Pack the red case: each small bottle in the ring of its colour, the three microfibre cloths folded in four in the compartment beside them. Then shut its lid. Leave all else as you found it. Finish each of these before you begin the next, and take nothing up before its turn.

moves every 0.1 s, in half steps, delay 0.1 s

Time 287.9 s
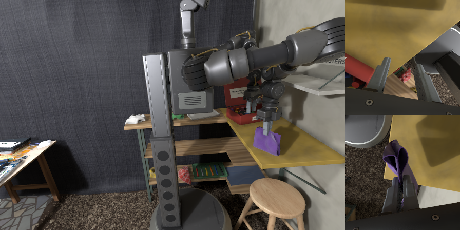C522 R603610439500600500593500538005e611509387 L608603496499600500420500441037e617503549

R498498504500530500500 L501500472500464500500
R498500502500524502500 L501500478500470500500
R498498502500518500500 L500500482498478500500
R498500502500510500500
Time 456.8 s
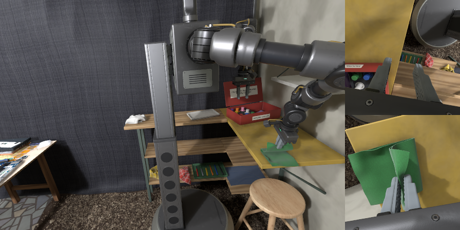C522 R616626435501594534504466594008e608523361 L595582499500600500400500501037e617487550

hold
hold
hold
R500504496504500498500e495500491
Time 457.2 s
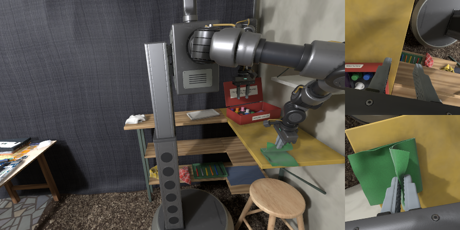C522 R616626435501594534504466594008e608523361 L595582499500600500400500501037e617487549

R499508492508500499500
R500512486514500500500
R498514482520500500500
R498516480522500499500
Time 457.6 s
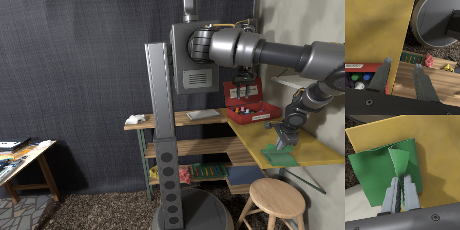C522 R616627434502592539504461592008e606524358 L595582499500600500400500501037e617487549

R498516480522500499500
R498516480522500499500
R498516482522500499500
R498516486524500499500
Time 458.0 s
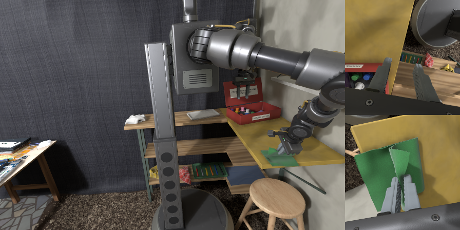C522 R616631429502585553504447585008e598529349 L595582499500600500400500501037e617487550

R500514486524500499500
R498514484524502499500
R500514486524502499500
R497512488520500498500
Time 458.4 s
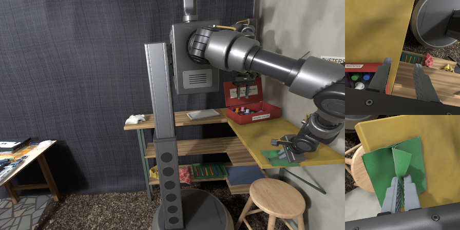C522 R616634426503575566503434575007e591534344 L595582499500600500400500501037e617487550

R499508492516500498500
R500502496
hold
hold
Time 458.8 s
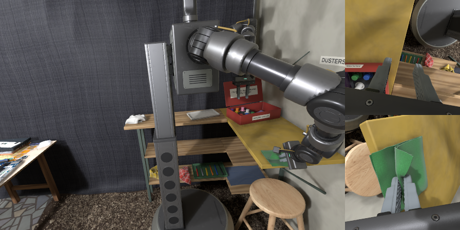C522 R616635424503567574503426567007e588538342 L595582499500600500400500501037e617487550

hold
R498498502500500500505
R500496504500500500509
R500496504
R502496504500500500508
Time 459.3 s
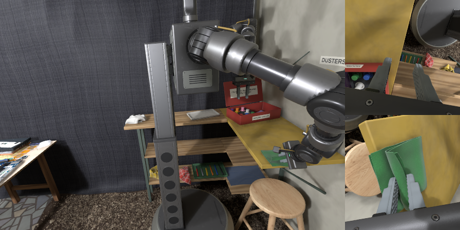C522 R616635424503567574503426567016e588538342 L595582499500600500400500501037e617487549

R500494504
R502494504
hold
hold
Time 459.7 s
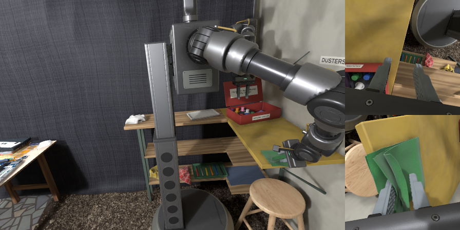C522 R616634425503567574503426567024e588538342 L595582499500600500400500501037e617487549

hold
R498496498
R499492494500500500503
R499486488
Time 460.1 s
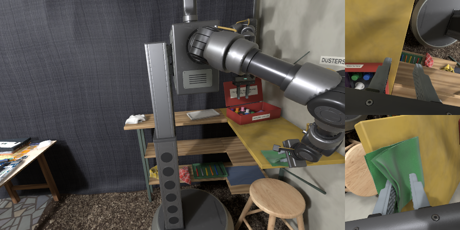C522 R616634425503567574503426567024e588537342 L595582499500600500400500501037e617487549

R498482484500500500505
R498480484
R498480484
R500482484e497478490
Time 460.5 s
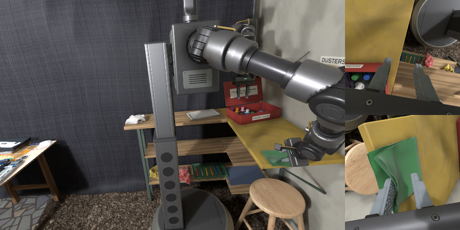C522 R616630422504567574503426567029e586535339 L595582499500600500400500501037e617487549

R498482484500500500503
R500484486
R499488490
R498494496
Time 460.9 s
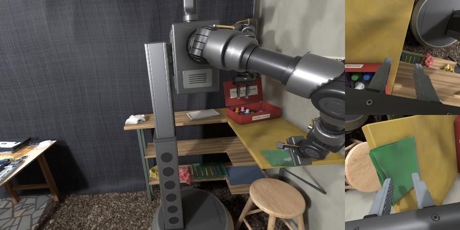C522 R615627419504567574503426567032e585531337 L595582499500600500400500501037e617487549

hold
R500500500
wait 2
R500506502500500500508
R502514504498500500524
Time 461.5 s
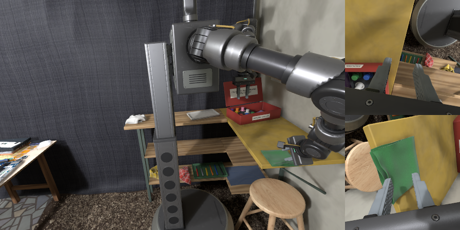C522 R615626418504567574503426567032e585530336 L595582499500600500400500501037e617487549

R501522508496500500500
R503528508494500501538
R501530508494500501500
R501530508494500499500
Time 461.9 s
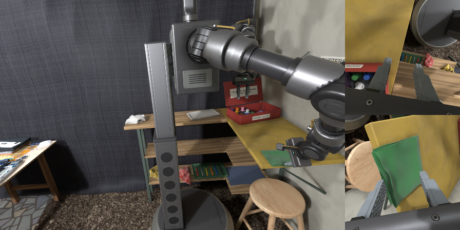C522 R616630420503569573503427569064e586533339 L595582499500600500400500501037e617487549

R499530506
R500528502
R500526500
R500528500502500500500
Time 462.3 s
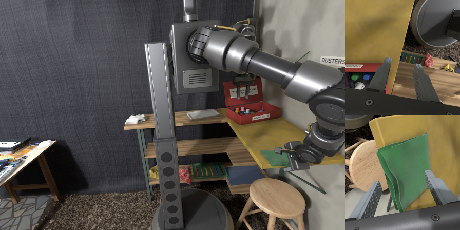C522 R616636421504570571503429570073e588536342 L595582499500600500400500501037e617487549

R500528500
R500526500
R500526498
R500524496502500500500
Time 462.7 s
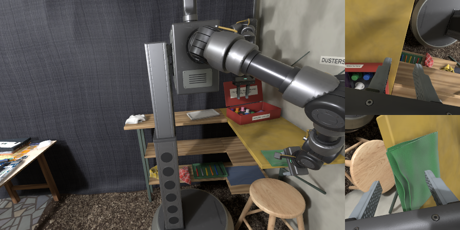C522 R616642421503570572503428570073e588541344 L595582499500600500400500501037e617487549

R499518494510500499500
R499508490518500498497
R498504486520500498500
R498504486520500498500
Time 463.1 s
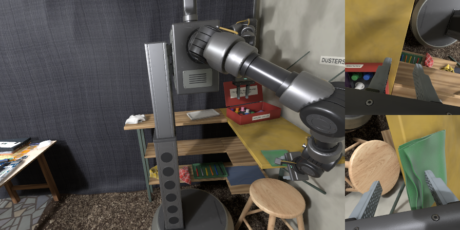C522 R616646419503565576503424565073e586545345 L595582499500600500400500501037e617487549

R499502490516500500500
R499502492512500499500
R500500496508500499500
hold
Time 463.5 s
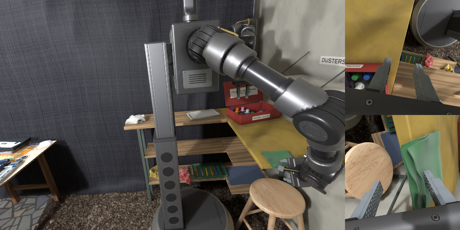C522 R616646417503556583502417556070e583549345 L595582499500600500400500501037e617487549

hold
hold
hold
hold
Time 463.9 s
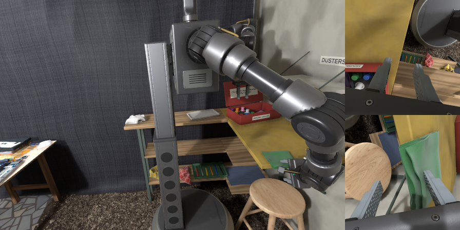C522 R616646417504554584502416554070e582550345 L595582499500600500400500501037e617487549

R500500502
hold
R502500502
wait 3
R500496502500500500489
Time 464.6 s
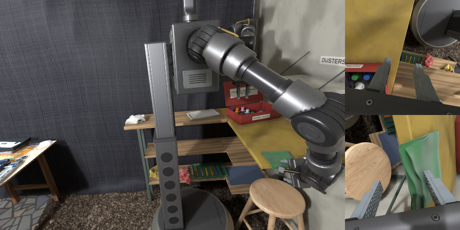C522 R616646417504554584502416554070e583550345 L595582499500600500400500501037e617487549

R499490506500500500477
R499488508
R499488508500500500474
R500490504
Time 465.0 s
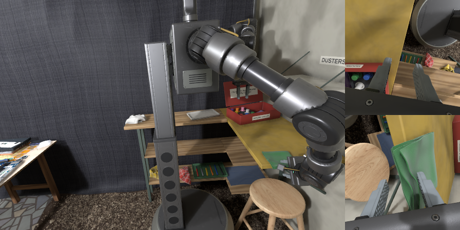C522 R616644419504553584502415553042e583549345 L595581499500600500400500501037e617487549

R500494500498502502487
R502492504
R500494502496500502490
R499490506498500500490
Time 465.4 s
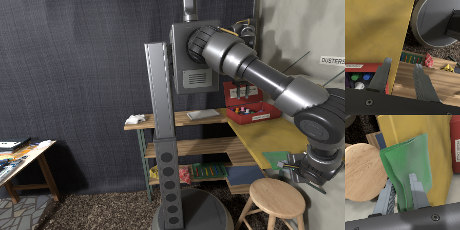C522 R616641420504553584502415553019e583547343 L595582499500600500400500501037e617487549

R499492506498500500492
R501492506500500500493
R500498502
R500498502
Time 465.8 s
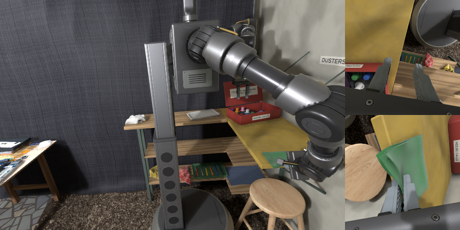C522 R616639421504554584502416554006e583546343 L595582499500600500400500501037e617487549

hold
hold
R500492504492500501495
R499484508484500502500e519466496
R499474510476500501500e527450495
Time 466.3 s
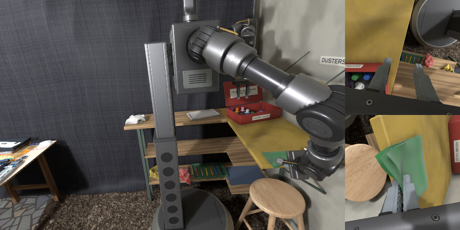C522 R616639421504555583502417555004e584545342 L595582499500600500400500501037e617487549

R498468514469500502500e529444495
R498462514464500502500
R496462514464498502500
R496460514464498502500
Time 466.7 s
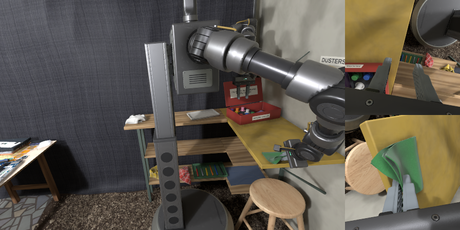C522 R616633424503571570504430571004e589534342 L595582499500600500400500501037e617487549

R496462514463500504500
R496464516467506504500
R496468516471514507500
R494470517473520507500
